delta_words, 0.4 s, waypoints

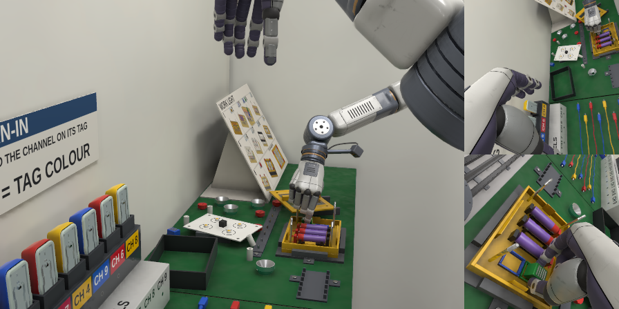R 195 499 1310, -11 99 1, -22 -1 -98, 6, tips 15 32 125, 16 62 125, 7 44 65, -10 42 58, -22 41 53. L 36 59 779, 0 100 0, 22 0 -98, 96, tips 15 12 123, 21 -106 124, 4 -106 125, -13 -107 122, -28 -104 102. Base. Camera 538, 0 25 97, 100 -2 0

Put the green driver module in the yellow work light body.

R right 2 down 4 near 1 tipaway 1 tipleft 7 close 6t500507498i501493498m500500500r500500500l500500500 L right 0 B500500500
